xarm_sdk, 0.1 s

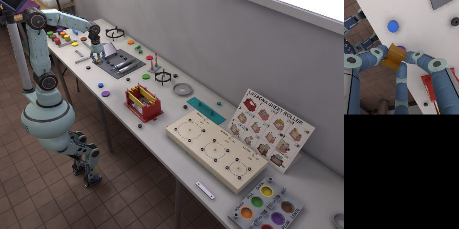R 345 -36 213, 0 0 -100, 53 -85 0, 21, tips 0 -31 150, 10 6 147, -10 6 147. Base. Camera -454 -1532 1250, 52 51 -69, 70 -71 0
arm.set_servo_cartesian([345.2, -35.7, 212.8, -179.8, 0.1, 32.0])
arm.set_gripper_position(123)
arm.move_thumb(0.0, -31.4, 149.6)
arm.move_index(10.1, 6.0, 147.1)
arm.move_middle(-10.1, 5.8, 146.6)
base.move(0.0, 0.0, 0.0)

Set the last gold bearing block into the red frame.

arm.set_servo_cartesian([346.9, -91.7, 212.8, -180.4, 0.4, 28.0])
arm.set_gripper_position(34)
arm.move_thumb(0.0, -25.0, 147.6)
arm.move_index(8.2, 1.7, 145.5)
arm.move_middle(-7.8, 0.4, 144.4)
base.move(-0.1, 0.2, 0.0)
